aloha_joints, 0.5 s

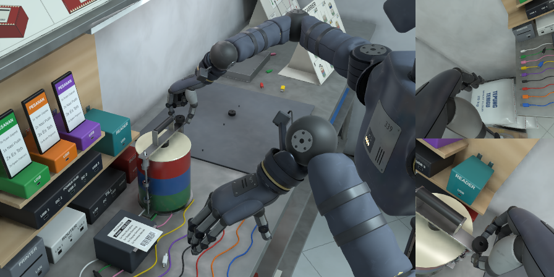R joints 85 74 -85 117 55 -72 77, 533 -348 225, 6 12 -99, 90 -44 0, 16, tips 17 25 125, 15 68 126, 7 45 63, -10 43 56, -22 42 51. L joints 75 61 -42 123 71 -103 50, 475 269 375, 0 0 -100, -100 0 0, 96, tips 15 12 123, 21 -106 124, 4 -106 125, -13 -107 122, -28 -104 102. Torso joints 783. Base. Camera 574 862 973, -8 -82 -56, -100 8 2
[1.317, 1.060, -0.725, 2.150, 1.245, -1.793, 0.877, 1.00, 0.015, 0.012, 0.123, 0.021, -0.106, 0.124, 0.004, -0.106, 0.125, -0.013, -0.107, 0.122, -0.028, -0.104, 0.102, 1.478, 1.283, -1.487, 2.041, 0.956, -1.260, 1.345, 0.17, 0.017, 0.025, 0.125, 0.015, 0.068, 0.126, 0.007, 0.045, 0.063, -0.010, 0.043, 0.056, -0.022, 0.042, 0.051, 0.783, 0.000, 0.000, 0.000]

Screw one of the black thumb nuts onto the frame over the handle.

[1.308, 1.063, -0.728, 2.156, 1.239, -1.785, 0.879, 1.00, 0.015, 0.012, 0.123, 0.021, -0.106, 0.124, 0.004, -0.106, 0.125, -0.013, -0.107, 0.122, -0.028, -0.104, 0.102, 1.460, 1.397, -1.508, 1.867, 1.564, -0.778, 0.082, 0.23, 0.016, 0.021, 0.125, 0.015, 0.072, 0.126, 0.007, 0.044, 0.073, -0.010, 0.039, 0.064, -0.020, 0.038, 0.058, 0.787, 0.000, 0.000, 0.001]
